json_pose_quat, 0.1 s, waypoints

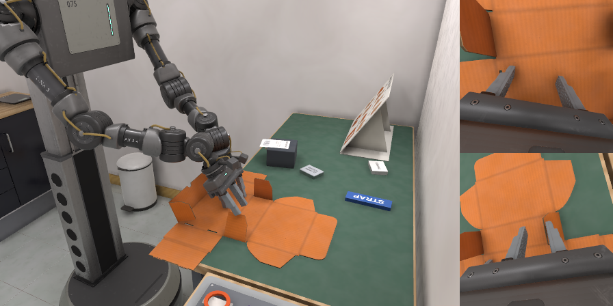R 688 -87 899, 54 7 -84, 3 -100 -6, 35. L 611 26 837, 36 -11 -93, -28 -96 0, 76. Base. Camera 1073 -837 1476, -43 79 -43, 88 47 -3
{"right": {"position": [0.688, -0.087, 0.899], "rotation": [0.032, -0.958, -0.008, -0.283], "gripper": 0.035}, "left": {"position": [0.611, 0.026, 0.837], "rotation": [0.027, 0.972, -0.141, 0.188], "gripper": 0.076}, "base": [0.000, 0.000, 0.000]}

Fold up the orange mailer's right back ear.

{"right": {"position": [0.692, -0.071, 0.861], "rotation": [0.038, -0.962, -0.009, -0.271], "gripper": 0.036}, "left": {"position": [0.610, 0.027, 0.818], "rotation": [0.025, 0.975, -0.139, 0.171]}}
